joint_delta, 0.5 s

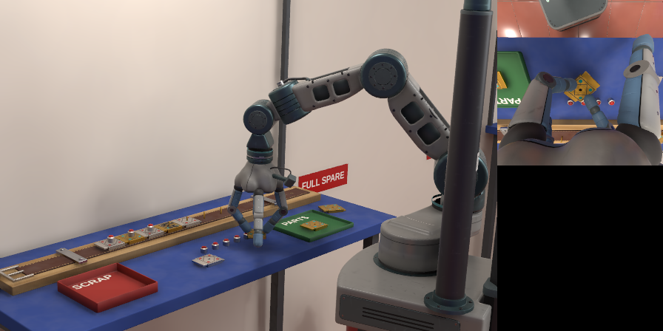R joints 106 -121 33 87 1 59 -14, 442 -48 51, 1 0 -100, 88 47 1, 25, tips 0 -21 155, 113 0 148, 0 23 155, -104 0 153. Torso joints 555. Base. Camera -378 1567 703, 45 -85 -27, -88 -47 2

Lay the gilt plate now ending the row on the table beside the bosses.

R471518501559500444462475t500520490i490500505m500470485r504500501 T499 B500500500
